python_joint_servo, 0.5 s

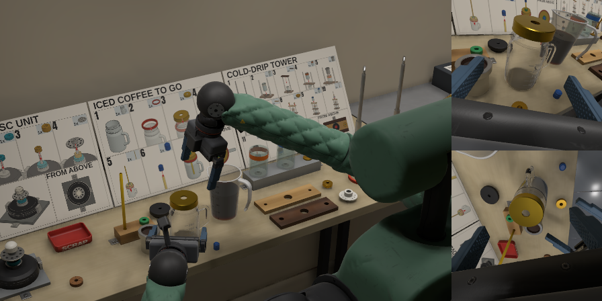R joints 69 24 -56 99 -116 104 147, 826 -14 1016, 20 12 -97, -97 -8 -21, 110. L joints 16 25 -26 121 -155 41 8, 772 70 894, 81 -55 -19, -56 -83 0, 110. Torso joints 632. Base. Camera -573 736 1979, 75 -44 -50, -51 -86 1
right.servo_j([1.196, 0.420, -0.982, 1.728, -2.023, 1.821, 2.563])
right.gripper.move(0.110)
left.servo_j([0.284, 0.440, -0.458, 2.106, -2.711, 0.724, 0.148])
left.gripper.move(0.110)
torso.move(0.632)
base.move(0.000, 0.000, 0.000)

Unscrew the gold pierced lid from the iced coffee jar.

right.servo_j([1.366, 0.347, -1.200, 1.506, -1.802, 1.841, 2.703])
left.servo_j([0.285, 0.441, -0.457, 2.109, -2.710, 0.727, 0.149])
torso.move(0.631)
